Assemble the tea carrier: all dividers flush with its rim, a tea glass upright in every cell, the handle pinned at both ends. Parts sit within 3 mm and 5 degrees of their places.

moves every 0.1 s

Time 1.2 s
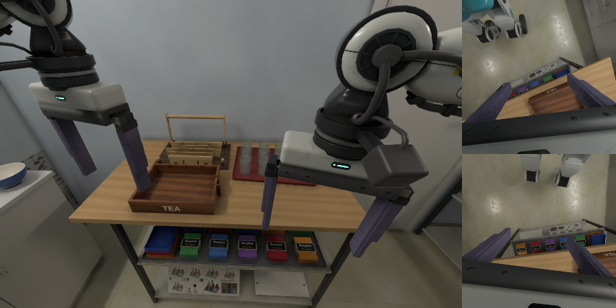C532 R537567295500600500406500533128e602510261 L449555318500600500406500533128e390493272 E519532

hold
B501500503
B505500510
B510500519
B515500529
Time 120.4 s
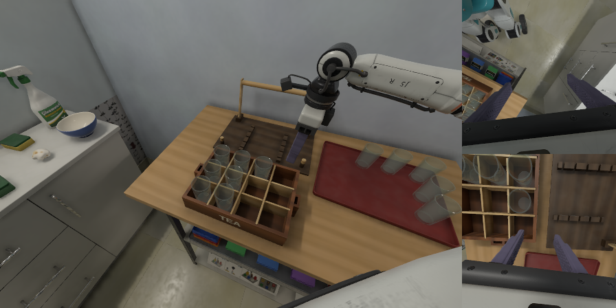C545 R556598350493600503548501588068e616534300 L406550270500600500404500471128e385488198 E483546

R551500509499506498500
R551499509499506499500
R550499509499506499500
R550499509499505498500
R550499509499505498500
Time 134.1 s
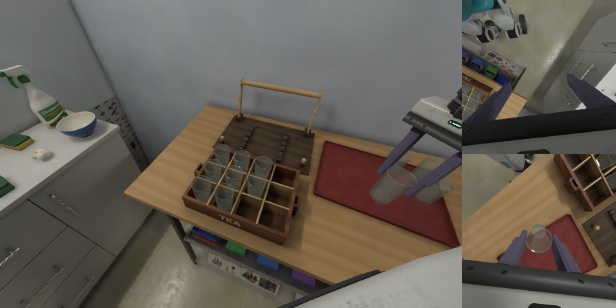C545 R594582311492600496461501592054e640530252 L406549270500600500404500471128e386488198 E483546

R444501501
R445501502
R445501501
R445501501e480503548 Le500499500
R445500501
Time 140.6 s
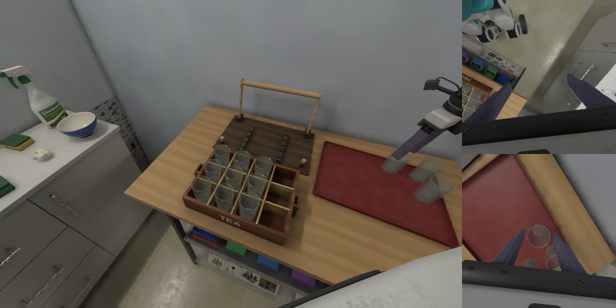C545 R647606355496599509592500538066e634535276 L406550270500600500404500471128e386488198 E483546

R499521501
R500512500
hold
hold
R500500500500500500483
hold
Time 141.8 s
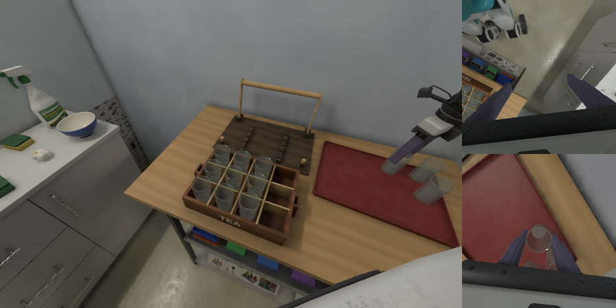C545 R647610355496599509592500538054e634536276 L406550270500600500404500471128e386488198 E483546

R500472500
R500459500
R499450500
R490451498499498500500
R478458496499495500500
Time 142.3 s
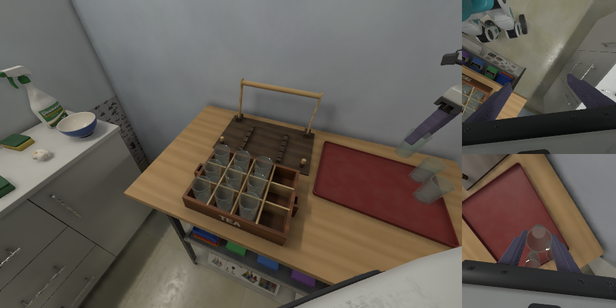C545 R645589355496599509592500539054e634534276 L406550270500600500404500471128e386488198 E483546

R464474494500491500500
R453490492500489500500
R447499491500488500500
R446502491500488501500
R446502491499488501500
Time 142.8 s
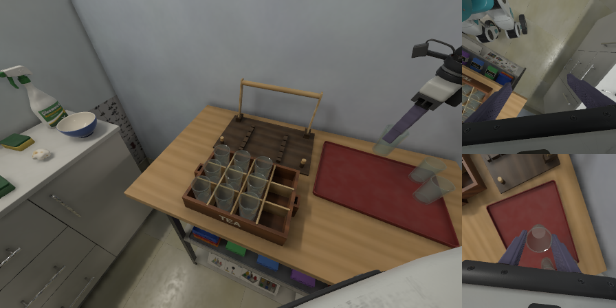C545 R618582350495600509581499558054e635533273 L406550270500600500404500471128e386488198 E483546

R446502491499488501500
R445502491499488501500
R446502491500488501500
R446501491500488501500
R447501491500488501500e491502518
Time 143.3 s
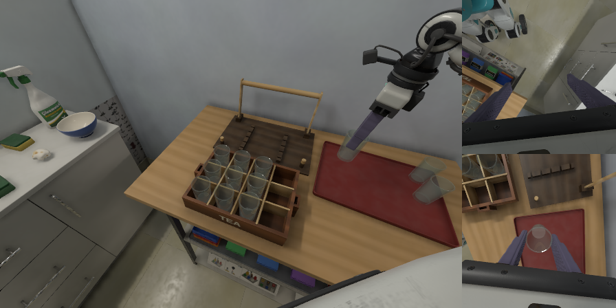C545 R589583346493600507566499575054e633534278 L406550270500600500404500471128e386488198 E483546

R447501491499488501500e490502520
R447501491500488501500e486502523
R447501491500488500500
R448501491500489500500
R451501492500489501500
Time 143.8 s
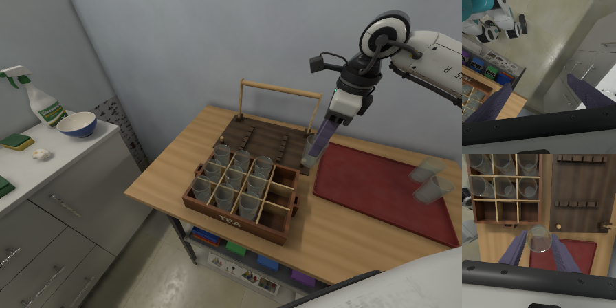C545 R560584341492600505548499588054e624536292 L406550270500600500404500471128e386488198 E483546

R456500493500490501500
R467500494500493501500
R478500496500495500500
R489500498
hold
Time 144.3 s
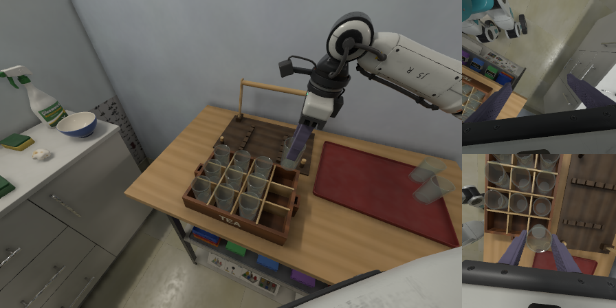C545 R547584338491600504538500592054e615538300 L406550270500600500404500471128e386488198 E483546

R500500500500500501500
hold
hold
R500512500
R500525500
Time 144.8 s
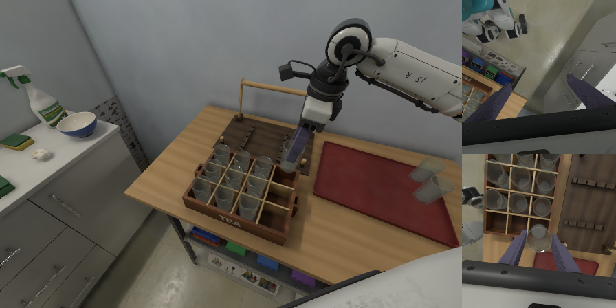C545 R547588338491599504538500592054e616538300 L406550270500600500404500471128e386488198 E483546

R500535499
R500539499
R500537500
R500532500
R501524500e501504498
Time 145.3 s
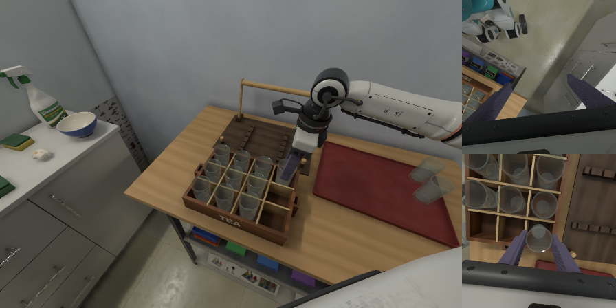C545 R547607338491599504538500592054e617544298 L406550270500600500404500471128e386488198 E483546

R501516500500500500512e501500499
R500508500
hold
hold
hold
hold
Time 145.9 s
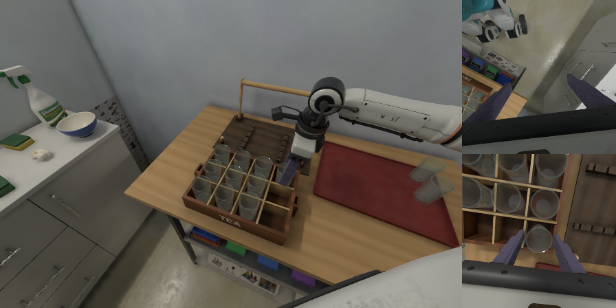C545 R547610338490599504538500592066e618544297 L406550270500600500404500471128e386488198 E483546

R500487500
R503475499
R517472498500502500500
R533477496500504500500
R544486496500505500500
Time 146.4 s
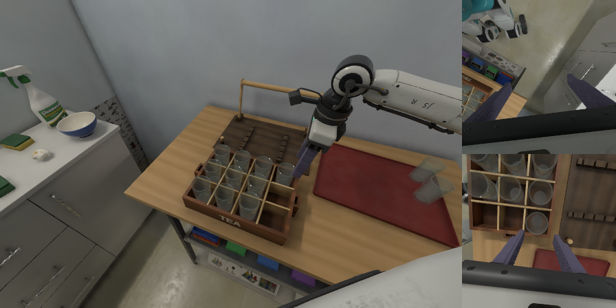C545 R554599337491599504541500591066e623540293 L406550270500600500404500471128e386488198 E483546

R549495495499505500500
R551499495499505500500
R551499495500505500500
R551499494500505500500
R551499494500505499500
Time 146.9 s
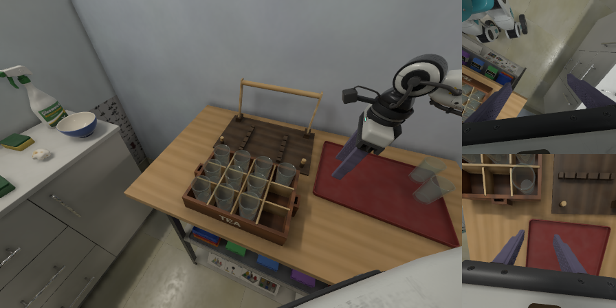C545 R584597334490599505550500586066e635534273 L406550270500600500404500471128e386488198 E483546

R551500495500505499500
R551500495500505500500
R551499495500505500500
R551499494499506499500
R551499494500506499500e503494480
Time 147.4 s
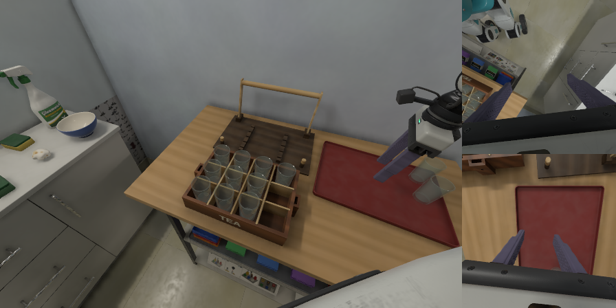C545 R612597331491599505559501581066e640527257 L406550270500600500404500471128e386488198 E483546

R551499494500505500500e503498480
R551499495500505500500e502498484
R551499495500505499500
R550499495500505499500
R550499495500505499500
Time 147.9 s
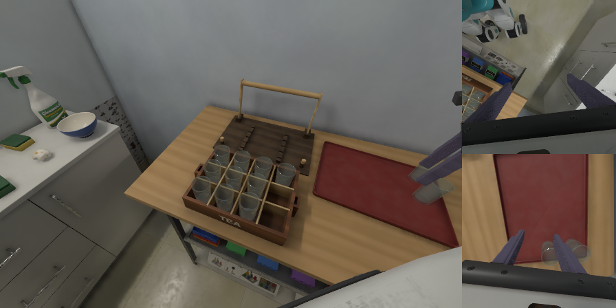C545 R640597328492599507566501575066e641526249 L406550270500600500404500471128e386488198 E483546

R548500495500505499500
R542501495500505499500
R528506497
R515511499500501499500
R506509500500501499500
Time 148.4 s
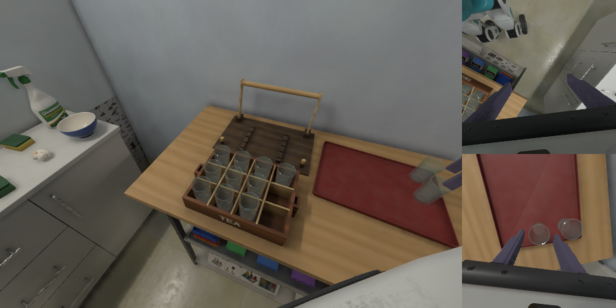C545 R656600326493600507570500571066e640526250 L406550270500600500404500471128e386488198 E483546

R502503500
hold
hold
R499512500
R499523500
R499526500
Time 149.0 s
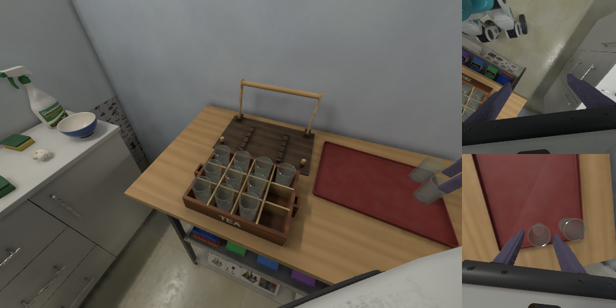C545 R656605326493600507571500571066e640526250 L406550270500600500404500471128e386488198 E483546

R500522500
R500512500
hold
R500500500
R500500500500500500483
hold
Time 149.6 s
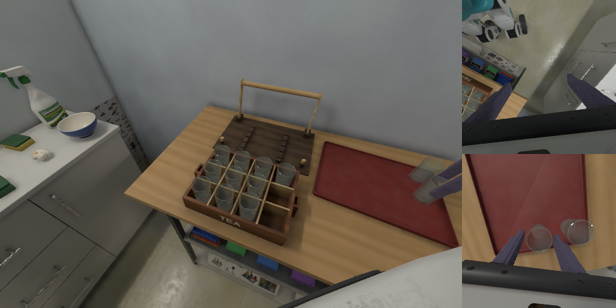C545 R656611326493600507571500571066e640527251 L406550270500600500404500471128e386488198 E483546

hold
hold
R500497500
R500486500
R500471500e501502496
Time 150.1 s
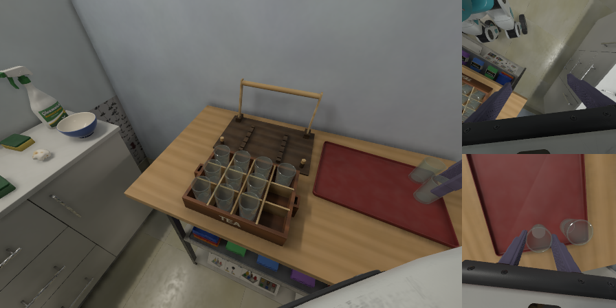C545 R656609326493600507571500571054e640526251 L406550270500600500404500471128e385488198 E483546

R500457500
R498449500500499501500
R488451499500496500500
R475459499500493500500
R461476498500489500500
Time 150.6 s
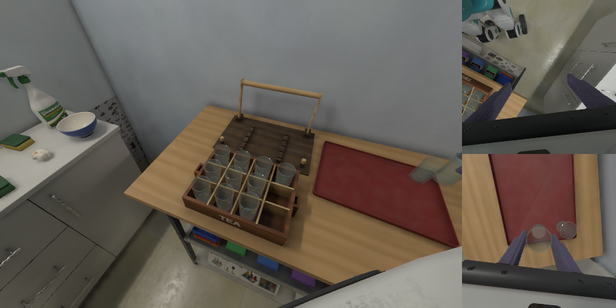C545 R651584326493600507567500575054e640525248 L406550270500600500404500471128e386488198 E483546

R450492498500486501500
R445500498499484501500
R444501498499484501500e500503505
R443501498500484501500e500506508
R444501498500484501500
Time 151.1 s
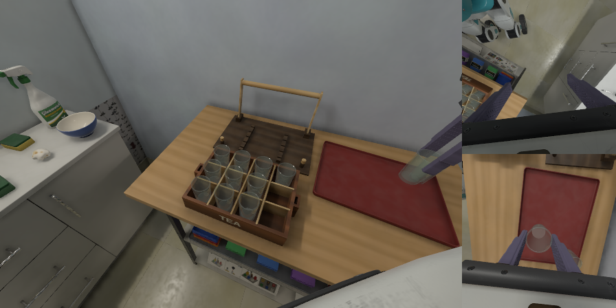C545 R622582325492600504543500590054e640526249 L406550270500600500404500471128e386488198 E483546

R445501498500484501500
R444502498500484501500
R444501498500484501500
R445501497500484501500
R445501497500484500500
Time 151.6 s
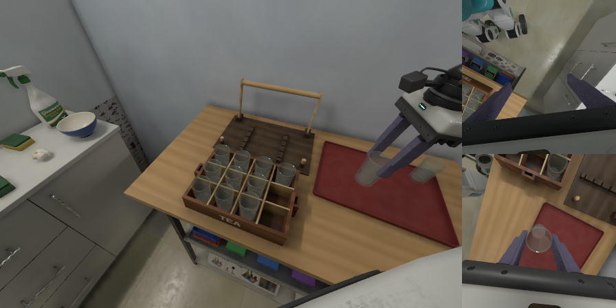C545 R592583324490600502513500599054e639529261 L406550270500600500404500471128e386488198 E483546

R445501498500484500500
R445500498500484501500
R445501498499484501500
R445501498500484501500e474511546
R446501498500484501500e470508544
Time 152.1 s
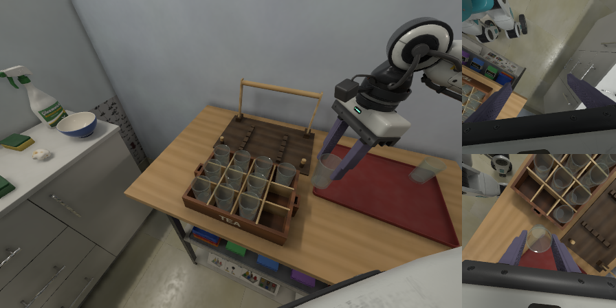C545 R564583323490600498486500599054e629536285 L406550270500600500404500471128e386488198 E483546

R450500497500486501500
R456500498500488501500
R467500499500490500500
R478500499500493500500
R489500499
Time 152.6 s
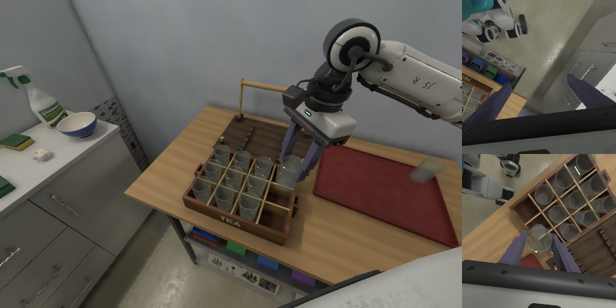C545 R541584321491600496463501593054e614540301 L406550270500600500404500471128e386488198 E483546

hold
R500500500
hold
R500502500
R500512500
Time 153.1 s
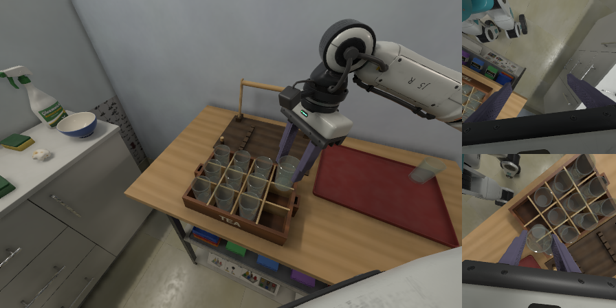C545 R540584321491599496462500592054e614540302 L406550270500600500404500471128e386488198 E483546

R501524500
R501534500
R500539501
R500537500
R500532500
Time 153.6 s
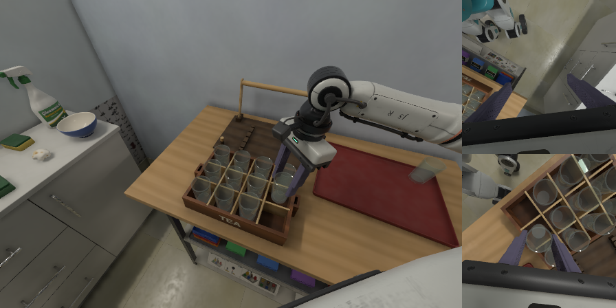C545 R540602321491599496462500592054e616546299 L406550270500600500404500471128e386488198 E483546

R500524500
R500516500501500500512
R500508500
R501503500500500500500
hold
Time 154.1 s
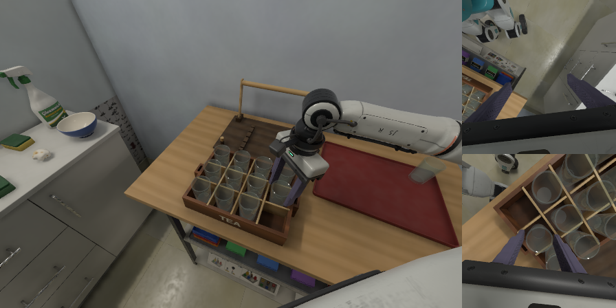C545 R540610322491600496462500592066e616549298 L406550270500600500404500471128e386488198 E483546

hold
hold
R500486500
R503474500500501500500
R516472503500506500503
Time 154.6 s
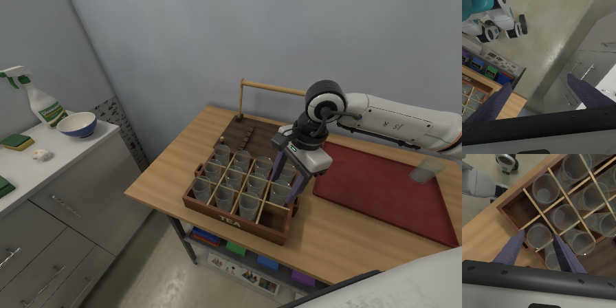C545 R540606322491599496462500592066e616547298 L406550270500600500404500471128e386488198 E483546

R531477506500511500500
R543487508500515500500
R548496510500517500500
R549499510499518500500
R549499510499517500500
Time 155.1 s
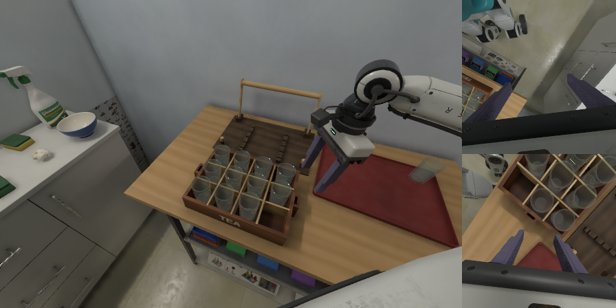C545 R563598326490599499490500599069e630539283 L406550270500600500404500471128e386488198 E483546

R549500509500517500500
R549500509500518499500
R549499510500518499500
R549499510500517499500
R549499510500517500500
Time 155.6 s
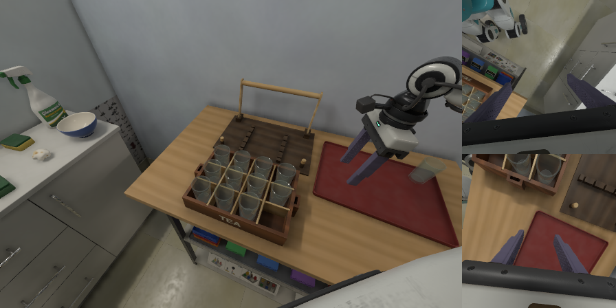C545 R590598331490599502522500597069e637531267 L406550270500600500404500471128e386488198 E483546

R549500509500518500500e506494482
R550500509501518499500
R549499510501517499500
R549499509500517499500
R549500510500517500500
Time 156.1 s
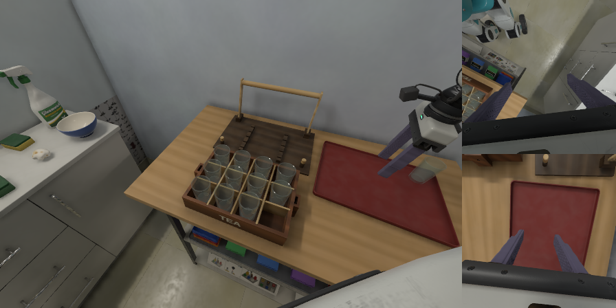C545 R614597336491599505551500586069e639528260 L406549270500600500404500471128e386488198 E483546

R549500510500518500500
R550499509500518499500
R549499509500517499500
R549500510500517499500
R549500510500518499500
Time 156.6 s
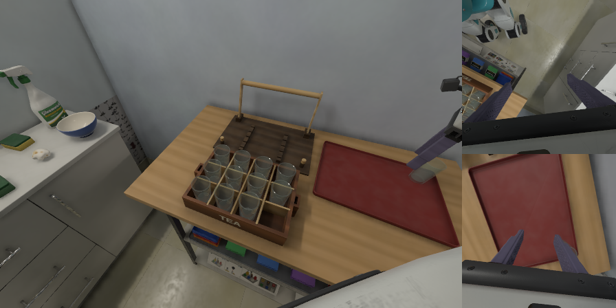C545 R644597342493599507578501562069e639529262 L406550270500600500404500471128e386488198 E483546

R548499510500517499500
R544499509500515499500
R537501508501513499500
R524507505501509499500
R513511503500505499500
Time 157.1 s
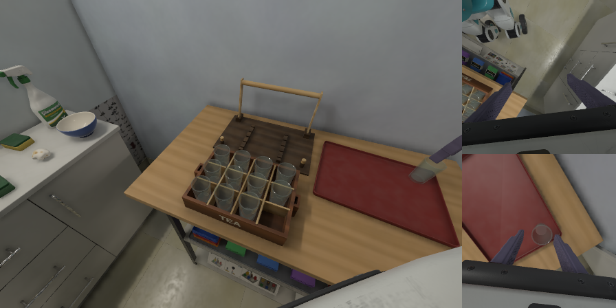C545 R664597345495599509591501541069e636534272 L406550270500600500404500471128e386488197 E483546

R505508502
R501503501
hold
hold
R500511500
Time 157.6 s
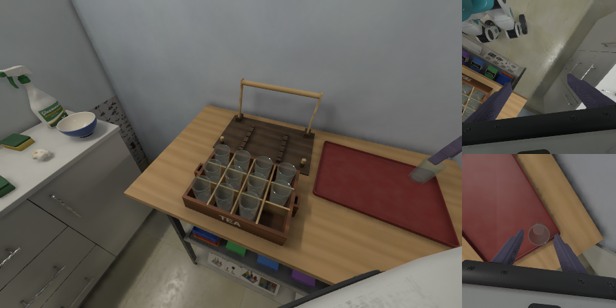C545 R666600346496599509592501538069e635534273 L406550270500600500404500471128e386488198 E483546

R500523500
R500525500
R500520500
R500512499
hold
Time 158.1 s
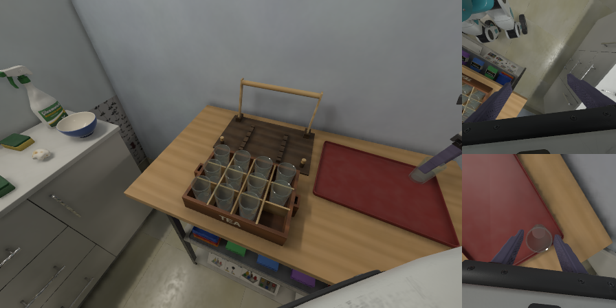C545 R666611346496599509592501538069e635536273 L406550270500600500404500471128e386488198 E483546

hold
R501500500500500499481
hold
R500500500
hold
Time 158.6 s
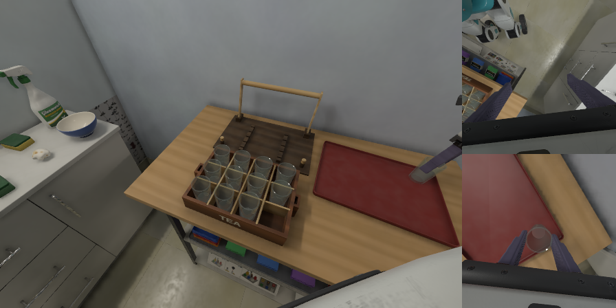C545 R666611346496600509592500538054e635536273 L406550270500600500404500471128e386488198 E483546

R500497500
R500486500500500500495
R500471500
R499457500
R497449500500499501500
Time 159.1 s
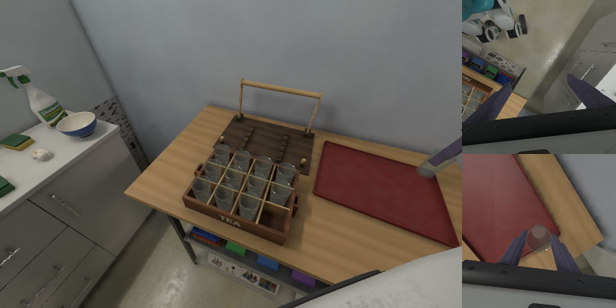C545 R666599346497600509592500538054e635534272 L406549270500600500404500471128e386488198 E483546

R489451497500496501500
R478459493500492500500
R464474489500488499500
R452491486500484500500e510490471
R447501483500482501500e508493473
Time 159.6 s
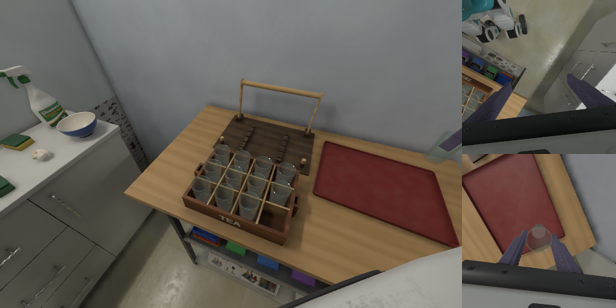C545 R652581341496600509584498554054e638529264 L406550270500600500404500471128e386488198 E483546

R446502483500482502500
R446502483499482502500
R446502484499482501500
R445502484499482501500
R446501484499482501500
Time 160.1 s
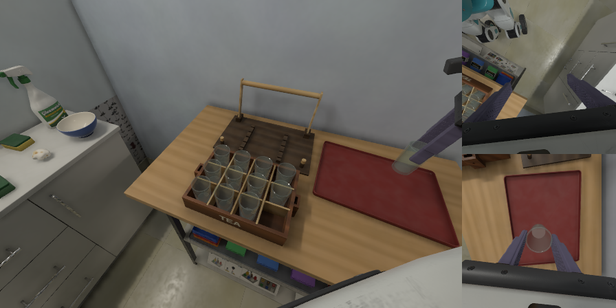C545 R623582332493600507561499579054e640527255 L406550270500600500404500471128e386488198 E483546

R446501484500482502500
R445502484500482502500
R446502484499482501500
R446501484499482501500
R446501484500482501500
